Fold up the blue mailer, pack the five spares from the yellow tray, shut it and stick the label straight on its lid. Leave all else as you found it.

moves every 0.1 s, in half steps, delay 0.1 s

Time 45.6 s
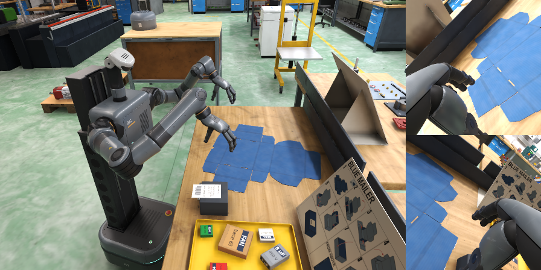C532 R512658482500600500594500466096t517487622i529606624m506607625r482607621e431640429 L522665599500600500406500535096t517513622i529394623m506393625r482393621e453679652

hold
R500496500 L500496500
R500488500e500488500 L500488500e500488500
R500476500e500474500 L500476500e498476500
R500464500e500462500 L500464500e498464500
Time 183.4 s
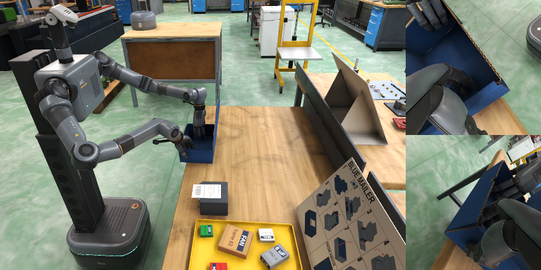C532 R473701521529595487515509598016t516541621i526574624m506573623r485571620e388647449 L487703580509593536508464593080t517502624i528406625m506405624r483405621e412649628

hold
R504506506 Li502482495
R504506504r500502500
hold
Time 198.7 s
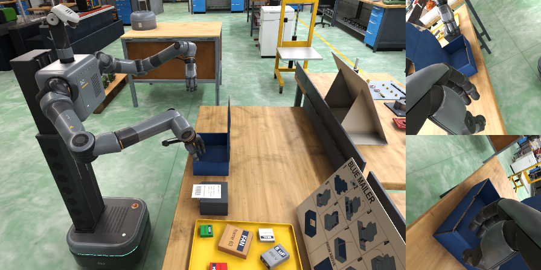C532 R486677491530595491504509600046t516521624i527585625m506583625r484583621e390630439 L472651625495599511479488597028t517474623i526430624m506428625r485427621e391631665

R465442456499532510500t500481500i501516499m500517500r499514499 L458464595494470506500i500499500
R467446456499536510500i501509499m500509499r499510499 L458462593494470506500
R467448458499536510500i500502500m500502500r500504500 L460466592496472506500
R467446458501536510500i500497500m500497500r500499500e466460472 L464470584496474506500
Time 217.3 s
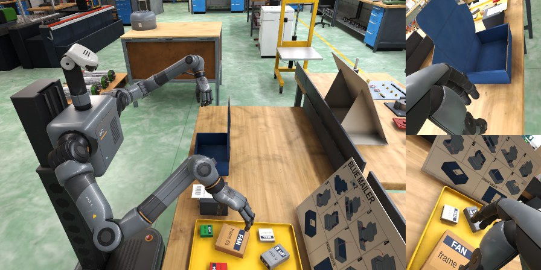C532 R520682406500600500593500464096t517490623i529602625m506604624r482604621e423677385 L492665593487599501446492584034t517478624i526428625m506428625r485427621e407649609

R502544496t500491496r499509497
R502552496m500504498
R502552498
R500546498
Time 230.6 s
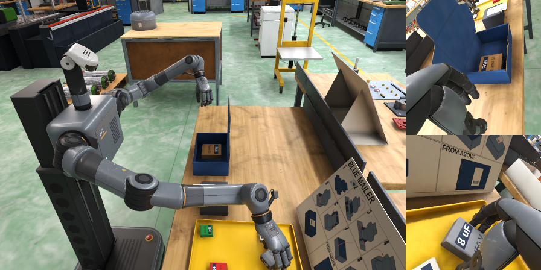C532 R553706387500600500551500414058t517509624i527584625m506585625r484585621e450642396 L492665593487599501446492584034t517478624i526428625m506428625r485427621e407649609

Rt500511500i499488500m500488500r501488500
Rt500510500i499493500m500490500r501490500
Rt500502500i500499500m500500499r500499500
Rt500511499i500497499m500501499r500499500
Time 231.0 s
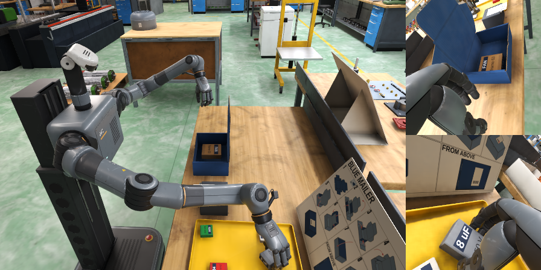C532 R553706386500600500551500414046t517513624i526576625m506576625r485575621e450642396 L492665593487599501446492584034t517478624i526428625m506428625r485427621e407649609

Rt501518497i500494499m500499499r500498499
Rt501518497i499492499m500497499r500498499
Rt501518497i499489499m500494499
R500496500i499489498m500493499
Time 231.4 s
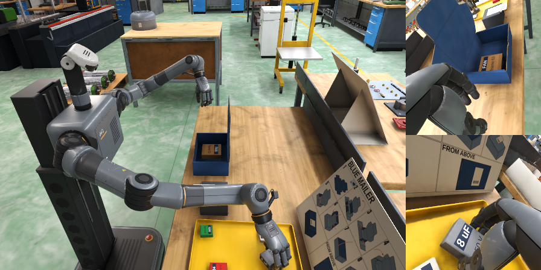C532 R553706387500600500551500414045t517516624i526577625m506578625r485577621e450642396 L492665593487599501446492584034t517478624i526428625m506428625r485427621e407649609

R500478500r500498500
R500456500m500494499
R500430500
R498412500
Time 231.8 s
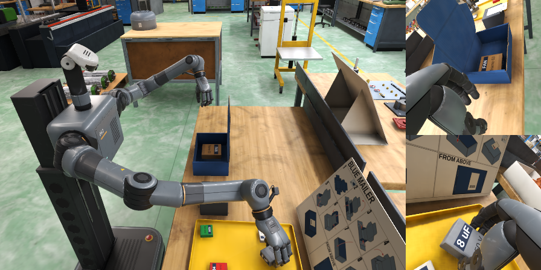C532 R553698387500600500550500414045t517515624i526577625m506577625r485577621e450638394 L492665593487599501446492584034t517478624i526428625m506428625r485427621e407649609

R494404506
R487408517500496500500e491454477
R469432542500490500500e478458464 Le498500500
R450462565502484502500
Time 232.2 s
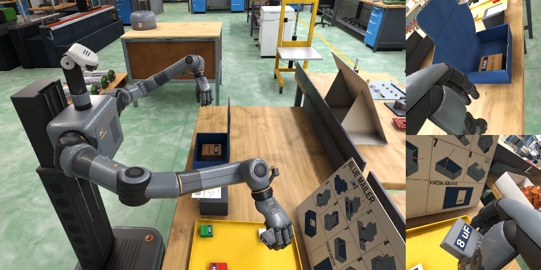C532 R550680391501600500553499416045t517515624i526577625m506577625r485577621e447629388 L492665593487599501446492584034t517478624i526428625m506428625r485427621e407649609

R439486580502482502500
R436496584500480500500
R434502586500480500500
R434504586500480502500e479492479
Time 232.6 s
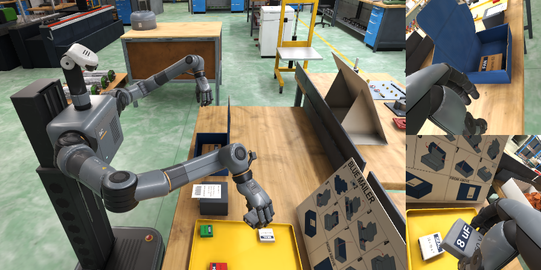C532 R536678408501600500565499424045t517515624i526577625m506577625r485577621e440628380 L492665593487599501446492584034t517478624i526428625m506428625r485427621e407649609

R434504588500480502500e487490487
R434504588502480502500
R434504588502480502500
R434504586502480502500
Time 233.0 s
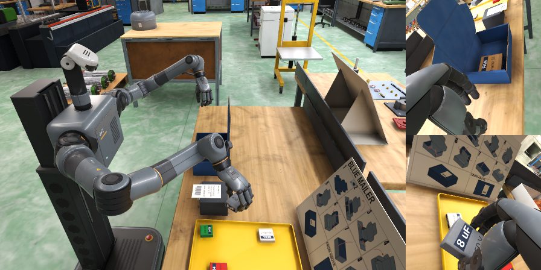C532 R522678427501600500575499434045t517515624i526577625m506577625r485577621e438626378 L492665593487599501446492584034t517478624i526428625m506428625r485427621e407649609

R436504586500480502500
R436504586500480500500e508500507
R434504588502480500500e511498511
R434502588502480502500e517502517
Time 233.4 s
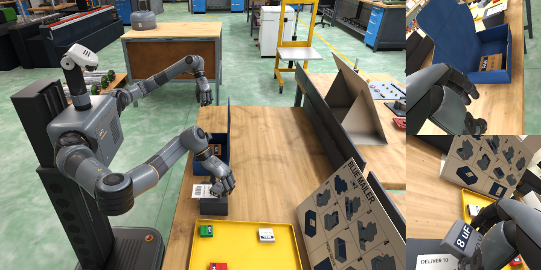C532 R508679445501600500584499446045t517515624i526577625m506577625r485577621e439627379 L492665593487599501446492584034t517478624i526428625m506428625r485427621e407649609

R438502588500480502500e524504526
R444504592500480502500e532506536
R459502599500478500500
R475502603500476500500
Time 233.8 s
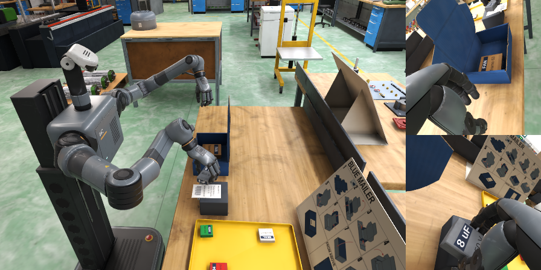C532 R496680465500600500592499460045t517515624i526577625m506577625r485577621e446628387 L492665593487599501446492584034t517478624i526428625m506428625r485427621e407649609

R495502604500476502500
R511500607502476502500e541500575
R521500606502476500500
R523500606502478498500
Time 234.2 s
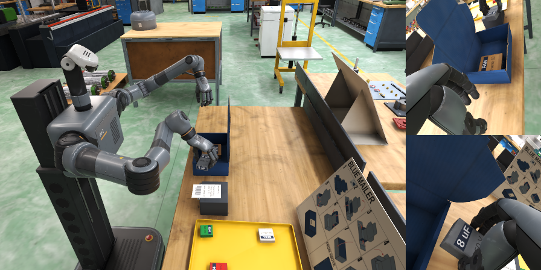C532 R497680487499600500597500477045t517515624i526577625m506577625r485577621e455629403 L492665593487599501446492584034t517478624i526428625m506428625r485427621e407650609

R523502606502478498500
R524508598500478500500e521502580
R519532577500482500500e512510563 Le498496500
R513560551502488498500e505526540
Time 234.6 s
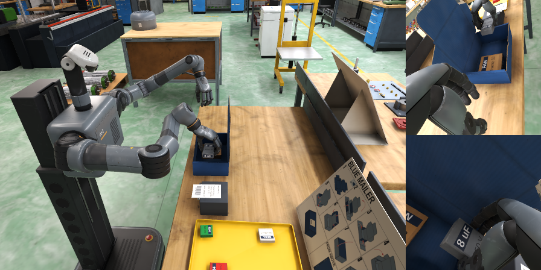C532 R501683508499600499600500492045t517515624i526577625m506577625r485577621e459630420 L492665593487599501446492584034t517478624i526428625m506428625r485427621e407649609

R507582522e501538520
R504586502
R500574496
R500558498
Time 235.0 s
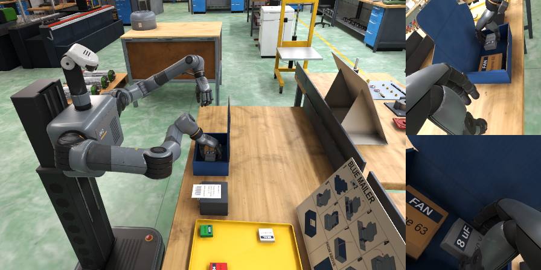C532 R502700511500600500600500494045t517515624i526577625m506577625r485577621e459639423 L492665593487599501446492584034t517478624i526428625m506428625r485427621e407649609

R500542498500500500500
R500528498
R498514500
R500504500
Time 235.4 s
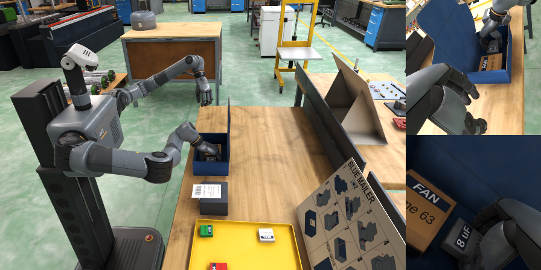C532 R502707511500600500600500494045t517515624i526577625m506577625r485577621e458642423 L492665593487599501446492584034t517478624i526428625m506428625r485427621e407649609

hold
hold
R500498498t500513498i500493499m500496499
R500492498t500505500i500497500m500499500r500499500
R498478500t500499500i500501500m500501500r500501500
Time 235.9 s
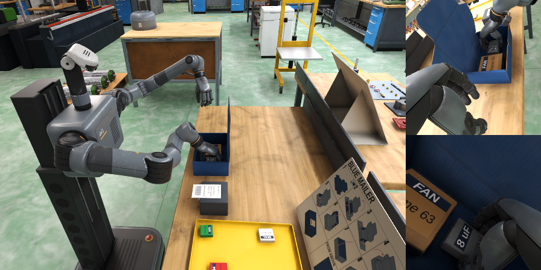C532 R502706511500600500600500494046t517515624i526577625m506577625r485577621e458642423 L492665593487599501446492584034t517478624i526428625m506428625r485427621e407649609

R498460500t500499500i500501500m500501500r500502500e504474498
R498436500t500499500i500502500m500502500r500502500
R498418498t500498500i500502500m500503500r500503500
R493410485t500495500i501505500m500506500r499506500
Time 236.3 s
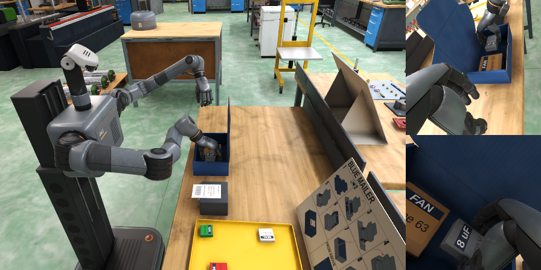C532 R502694511500600500600500494050t517513624i526579625m506580625r485579621e459636422 L492665593487599501446492584034t517478624i526428625m506428625r485427621e407649609

R490416465t500490500i501510500m500510500r499511500e498458464
R484444435t500491500i501510500m500510500r499510500e490468435
R480474408500498500500e478486408
R477492392i500503500e467494394
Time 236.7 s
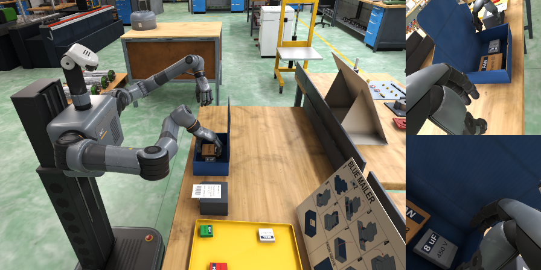C532 R499681498501600500600499495070t517503624i527590625m506590625r484591621e457630408 L492665593487599501446492584034t517478624i526428625m506428625r485427621e407649609

R477496390e457490395
R479496392
R481498392498498502500
R487498391
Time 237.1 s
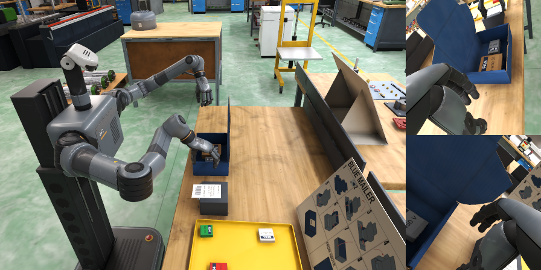C532 R494680475501600500600499496072t517502624i528591625m506591625r483591621e445628386 L492665593487599501446492584034t517478624i526428625m506428625r485427621e407649609

R493498389
R501498390e417474422
R509498392500498500500
R515498393
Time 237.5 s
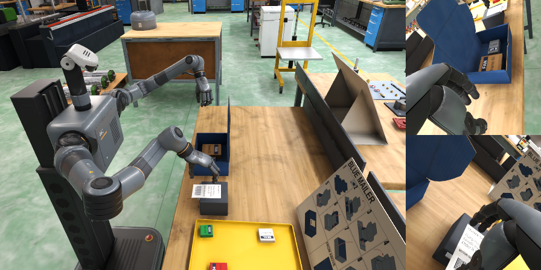C532 R494680451500600500600500497072t517502624i528591625m506591625r483591621e428624370 L492665593487599501446492584034t517478624i526428625m506428625r485427621e407649609

R517498391
R517498391
R517498391
R517498391500498500500
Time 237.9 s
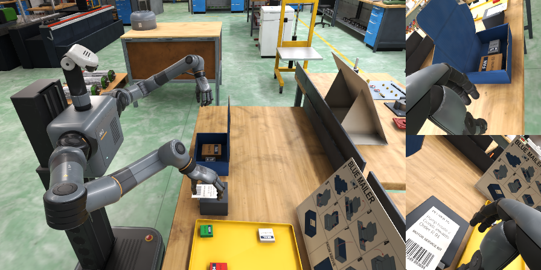C532 R498679428500600500600500497072t517502624i528591625m506591625r483591621e411620362 L492665593487599501446492584034t517478624i526428625m506428625r485427621e407649609

R517500393
R517498391
R517498391
R517498391498498500500
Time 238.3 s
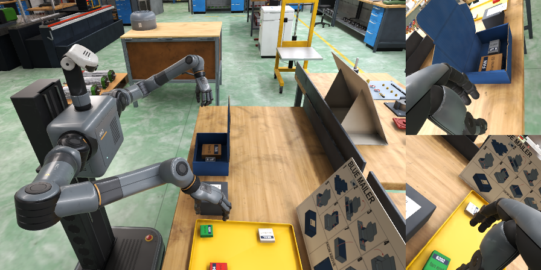C532 R502679405500600501600500498072t517502624i528591625m506591625r483591621e400616360 L492665593487599501446492584034t517478624i526428625m506428625r485427621e407649609

R517500393
R517500393
R517506399500500500500e494488502
R513534421e504500500
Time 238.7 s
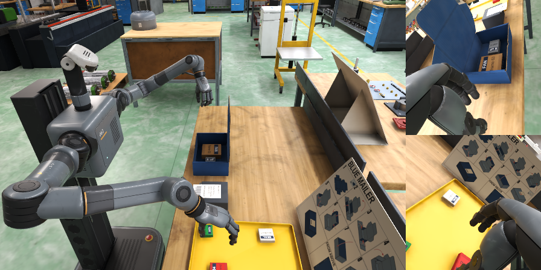C532 R506680382500600500600500499072t517502624i528591625m506591625r483591621e395614359 L492665593487599501446492584034t517478624i526428625m506428625r485427621e407649609

R509560451
R502568476
R501550492
R500528502
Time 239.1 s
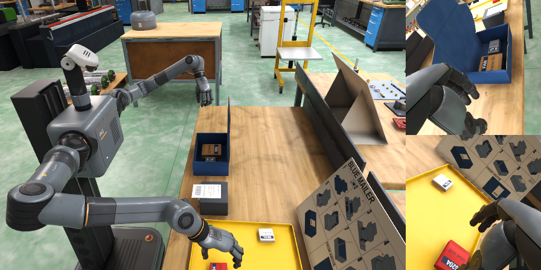C532 R507692376500600500600500499072t517502624i528591625m506591625r483591621e398617359 L492665593487599501446492584034t517478624i526428625m506428625r485427621e407649609

hold
hold
hold
R498514502500502500500
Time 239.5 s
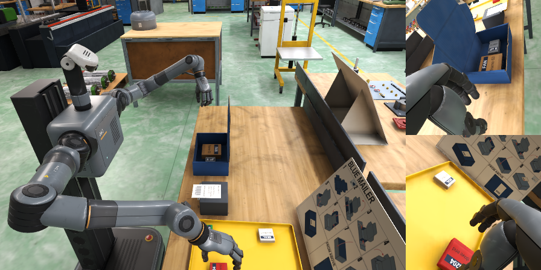C532 R507693376500600500600500499072t517502624i528591625m506591625r483591621e398617359 L492665593487599501446492584034t517478624i526428625m506428625r485427621e407649609

R496530504500504500500
R494538506500504500500
R496538502
R498538500500502500500
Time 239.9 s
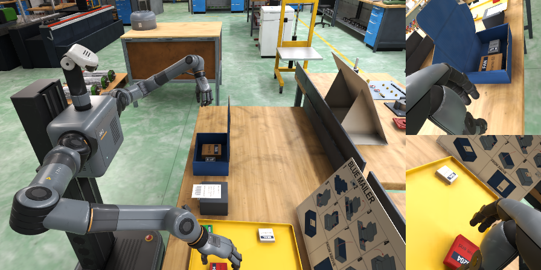C532 R506700377500600500600500497072t517502624i528591625m506591625r483591621e399620359 L492665593487599501446492584034t517478624i526428625m506428625r485427621e407649609

R500536500
R500534500
R500530500
R500518500
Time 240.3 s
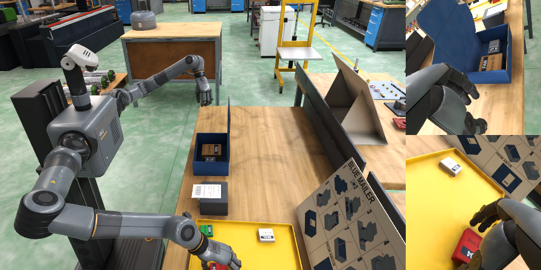C532 R507707377500600500600500496072t517502624i528591625m506591625r483591621e401623359 L492665593487599501446492584034t517478624i526428625m506428625r485427621e407649609

hold
R498506500
hold
Rt500502500i500498500m500497500r500498500
R500502500t500508500i499492500m500492500r501492500
R500498500t500511500i499489500m500488500r501488500
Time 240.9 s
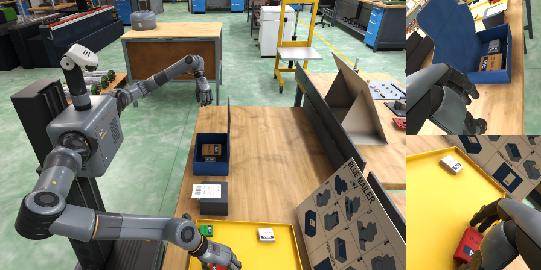C532 R507708377501600500600499496071t517503624i527589625m506590624r484590621e401623359 L492665593487599501446492584034t517478624i526428625m506428625r485427621e407649609

Rt500511500i499489500m500488500r501488500
R500496500t500510500i499489500m500489500r501489500
R500478500t500501500i500500499m500501500r500497500
R500456500t501509499i500499499m500502499
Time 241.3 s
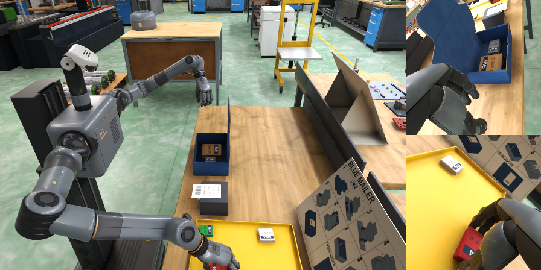C532 R506707377500600500600500496052t517509624i526578625m506578625r485577621e401622359 L492665593487599501446492584034t517478624i526428625m506428625r485427621e407649609

R500430500t501516498i500497499m500501499
R498412502i500494500m500498500r500498499
R497402508t500516498i499489499m500493499
R497408522i499488499m500492499
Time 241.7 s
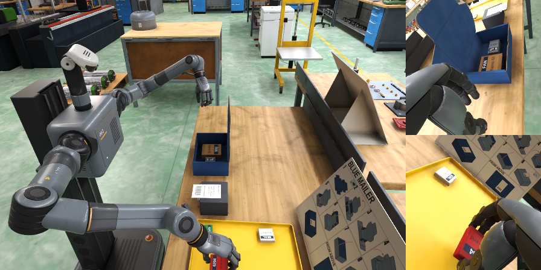C532 R506691377501600500600499496052t517513623i527581625m506581625r484580621e396616359 L492665593487599501446492584034t517478624i526428625m506428625r485427621e407649609

R493432552
R489458581i499490499m500494499r500498500
R485482599t501517498
R485496607
